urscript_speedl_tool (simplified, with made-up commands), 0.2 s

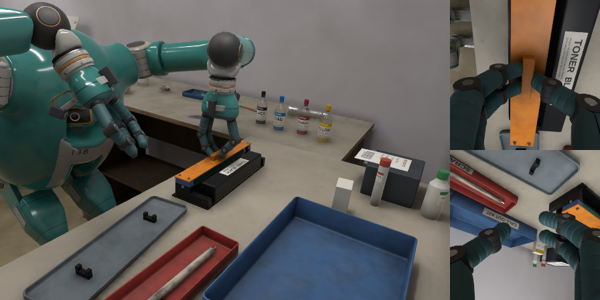R -149 227 536, 59 80 -14, -6 21 98, 30, tips 0 -24 145, 12 23 147, -12 23 147. L -2 311 726, -3 100 2, 85 3 -52, 5, tips 0 14 144, 12 -8 146, -12 -8 146. Camera 379, 2 39 92, 100 -5 0

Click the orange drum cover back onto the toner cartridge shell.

right: speedl(in_tool([0.000, 0.001, 0.000, 0.00, 0.00, 0.00]), a=5)
right: rq_move(193)
right: set_thumb([0.000, 0.000, 0.000])
right: set_index([0.000, 0.000, 0.000])
right: set_middle([0.000, 0.000, 0.000])
left: speedl(in_tool([0.001, -0.001, -0.043, 0.00, 0.00, 0.00]), a=5)
left: rq_move(255)
left: set_thumb([0.000, 0.000, 0.000])
left: set_index([0.000, 0.000, 0.000])
left: set_middle([0.000, 0.000, 0.000])
